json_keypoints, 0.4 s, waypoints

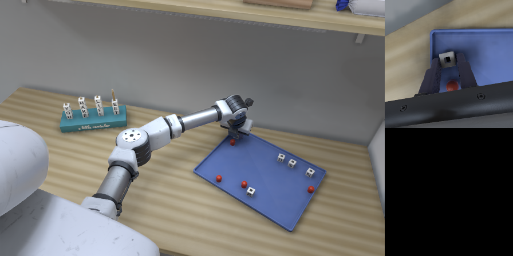R 973 -148 26, 41 -2 -91, -7 -100 -1, 26. Base. Camera 91 -289 867, 69 26 -68, 36 -93 2
{"arm": {"points": [924.7, -145.1, 135.4, 975.0, -124.5, 26.0, 971.9, -170.7, 25.7]}, "base": [0.0, 0.0, 0.000]}

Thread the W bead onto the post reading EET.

{"arm": {"points": [925.0, -144.5, 133.3, 974.5, -137.0, 23.8, 973.1, -157.2, 23.6]}, "base": [-0.1, -0.3, 0.000]}
